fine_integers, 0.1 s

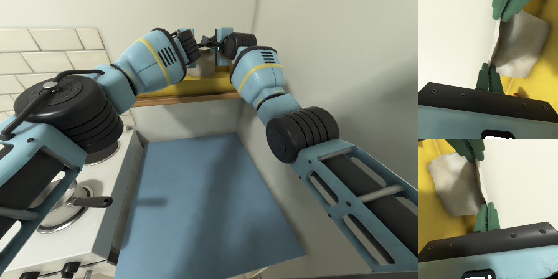R 839 -54 1315, 94 32 -13, 12 3 99, 3. L 828 42 1313, 99 1 -13, -13 -2 -99, 4. Base. Head -3 40. Camera 156 -4 1399, 76 -4 -64, -5 -100 0
83945,-5364,131451,11224,15539,13757,267,82819,4186,131283,-13248,12868,-11458,380,0,0,0,-482,7002

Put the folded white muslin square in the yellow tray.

83246,-5528,131012,11634,15944,13502,59,82121,4020,130845,-13676,13222,-11223,118,3,-1,0,-475,6999
